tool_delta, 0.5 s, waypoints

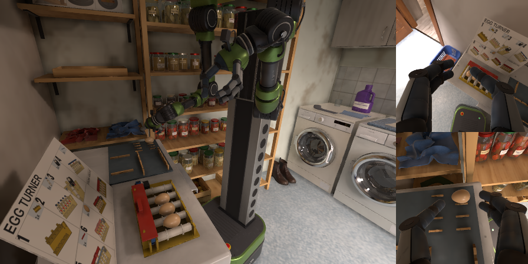R -277 438 1073, -30 70 65, 91 1 40, 64, tips 0 -41 145, 12 39 146, -12 39 147. L 40 88 475, -43 71 -55, -79 0 61, 29, tips 0 24 146, 12 -23 146, -12 -23 147. Base. Camera 1388, 1 37 93, 100 -2 0

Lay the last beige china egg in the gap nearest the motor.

R475492572501501500499t500500500i500500500m500500500 L500500501500500500501t500500500i500500500m500501500 B500500500
